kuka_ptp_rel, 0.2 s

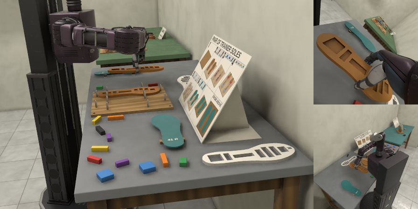R joints 87 23 -95 126 90 -50 -10, 290 88 80, 0 0 -100, -35 94 0, 59, tips 13 3 106, 20 74 106, 6 74 105, -8 35 48, -18 34 43. Torso joints 604. Base. Camera 762 -1521 502, -22 91 -34, 98 21 -5

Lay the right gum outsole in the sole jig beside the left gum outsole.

PTP_REL {A1 2.05, A2 9.55, A3 1.25, A4 3.17, A5 7.35, A6 -1.72, A7 -8.09}
GRIP(44.3)
SET_torso({t1 -0.9})
